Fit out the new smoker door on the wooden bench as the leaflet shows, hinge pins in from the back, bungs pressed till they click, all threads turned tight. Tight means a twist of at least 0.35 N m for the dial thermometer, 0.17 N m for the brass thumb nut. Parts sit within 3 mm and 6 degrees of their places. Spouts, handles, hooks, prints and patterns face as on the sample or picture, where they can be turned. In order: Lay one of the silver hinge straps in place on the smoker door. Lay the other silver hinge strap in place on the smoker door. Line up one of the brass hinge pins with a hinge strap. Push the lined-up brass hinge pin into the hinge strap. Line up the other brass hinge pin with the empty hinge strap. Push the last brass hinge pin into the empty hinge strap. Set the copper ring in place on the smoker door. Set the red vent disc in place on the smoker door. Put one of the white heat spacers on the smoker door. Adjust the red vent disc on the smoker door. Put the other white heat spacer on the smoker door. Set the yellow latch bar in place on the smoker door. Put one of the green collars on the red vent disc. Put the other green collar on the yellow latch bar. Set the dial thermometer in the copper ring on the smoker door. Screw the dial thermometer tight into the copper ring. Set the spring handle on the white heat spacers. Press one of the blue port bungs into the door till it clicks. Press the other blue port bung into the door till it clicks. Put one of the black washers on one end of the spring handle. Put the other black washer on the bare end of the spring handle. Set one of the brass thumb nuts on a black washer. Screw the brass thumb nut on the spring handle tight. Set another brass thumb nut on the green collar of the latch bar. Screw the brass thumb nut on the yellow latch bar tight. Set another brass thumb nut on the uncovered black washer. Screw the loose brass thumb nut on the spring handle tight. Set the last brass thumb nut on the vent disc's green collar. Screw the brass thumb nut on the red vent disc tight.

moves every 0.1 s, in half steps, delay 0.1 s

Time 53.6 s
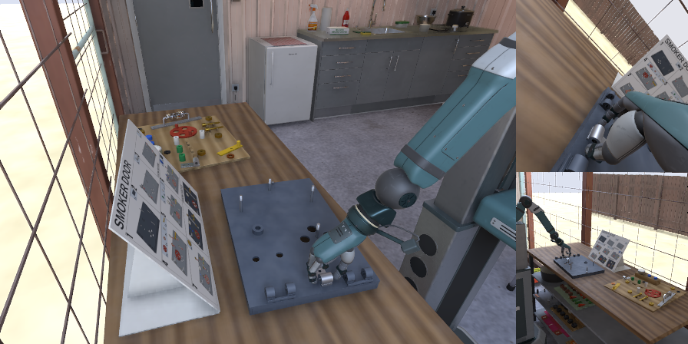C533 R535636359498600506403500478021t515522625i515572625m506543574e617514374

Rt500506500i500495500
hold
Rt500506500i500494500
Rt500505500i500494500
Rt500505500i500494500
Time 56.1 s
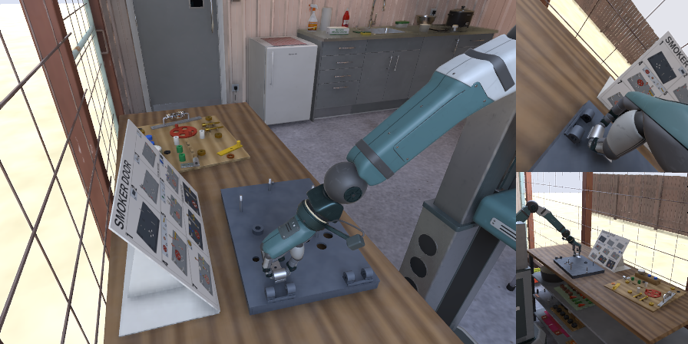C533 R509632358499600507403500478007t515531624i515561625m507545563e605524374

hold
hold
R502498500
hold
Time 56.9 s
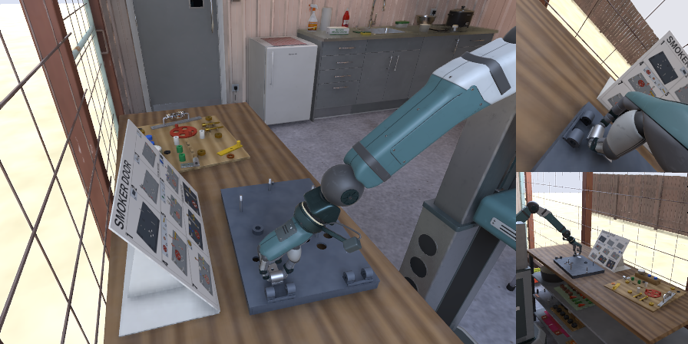C533 R509633358498600507402500478007t515531624i515561625m507545563e604524374

R500510494
R500504494
R502500494
R504500496t503521493
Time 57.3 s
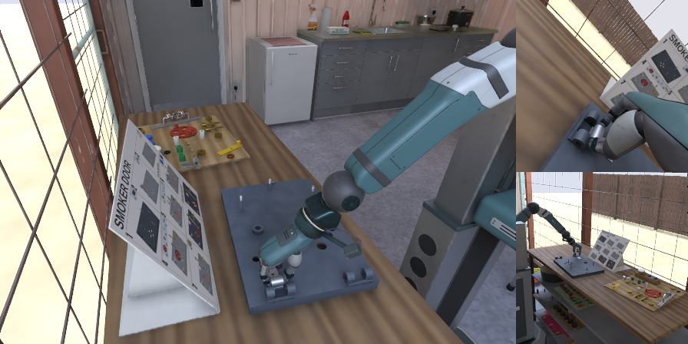C533 R509635357498600506402499478007t515531624i515561625m507545563e603525373

R504500498500500500500
hold
R502500500
R502500498
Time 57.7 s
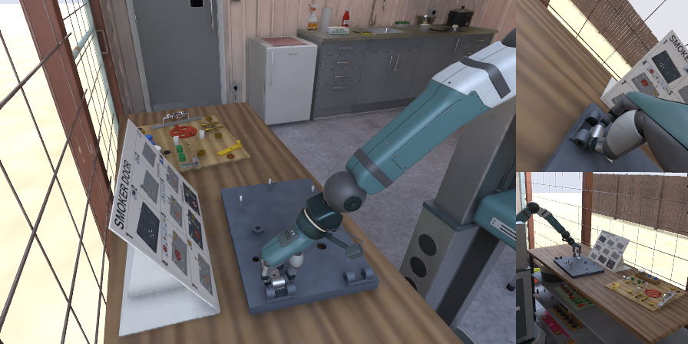C533 R509635356497600506402499478007t516531624i515561625m507545563e604525373

R500500498
R500500498
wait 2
R500502500t502516495i503486495
Rt501506499i501495499
Rt500499500i500501500
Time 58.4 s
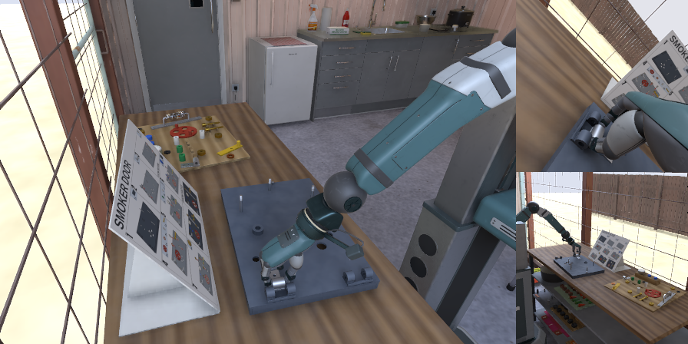C533 R509635356497600505402499478007t516531624i515561625m507545563e604525373

Rt500497500i500503500
Rt500495500i500505500
Rt500491500i500510500m500499505
Rt499491500i499509500m500499506
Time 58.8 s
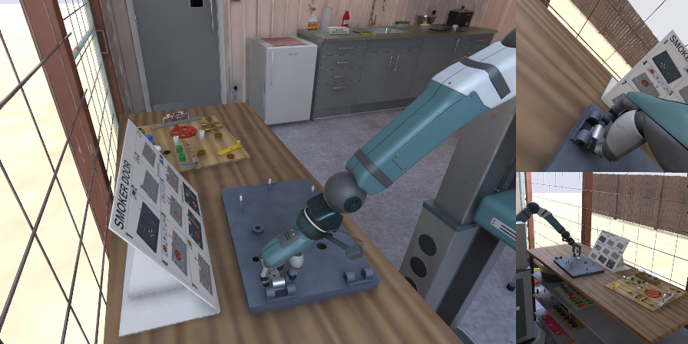C533 R509636356498600505402499478014t515527625i516566625m507545563e603525373

Rt500493499i500505500m500500507
Rt500498499i500501500m500500506
Rt500501500i500499500m500500505
Rt500502500
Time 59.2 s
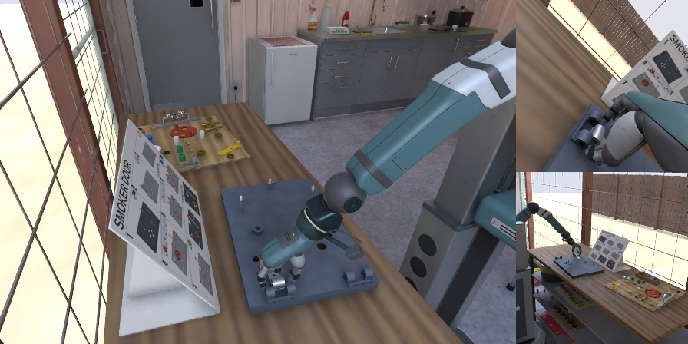C533 R509636356498600505402499478024t515519624i515573625m507544571e603525373

Rm500500502
hold
Rt500501500
hold
R500500502
R498498514500504500500
R494496528500506498500
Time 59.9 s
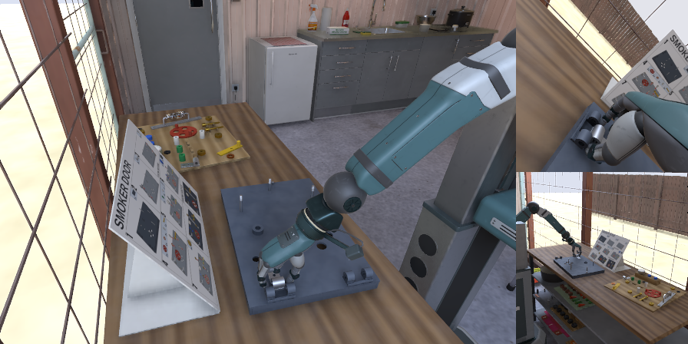C533 R509636357498600505402499479022t515521624i515572625m507544574e603525373

R493494542500508500500
R497496552500510500500
R507498556500510500500
R515500554500510500500
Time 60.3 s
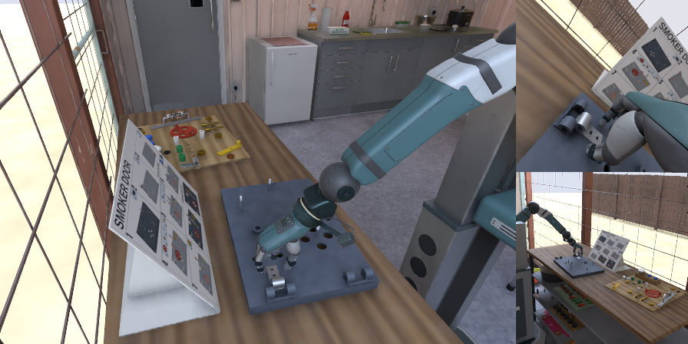C533 R509635368498600505401499486022t515522624i515572625m507544574e604524377

R515500542
R512502528500504500500
R508506512
R504510498
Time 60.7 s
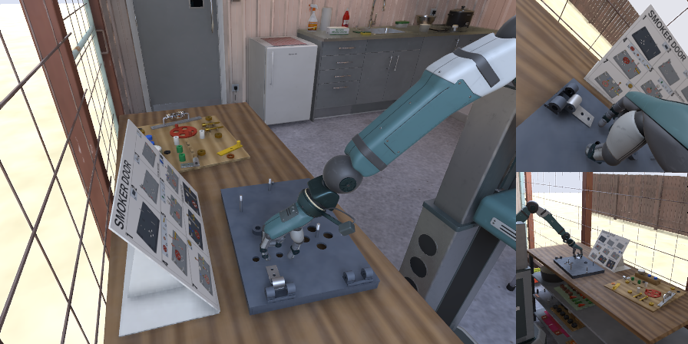C533 R511635374498600505401499490022t515522624i515572625m507544574e605523380

R502508490500498500500
R502504486500496500500
R504502484500496500500
R504502482500496500500
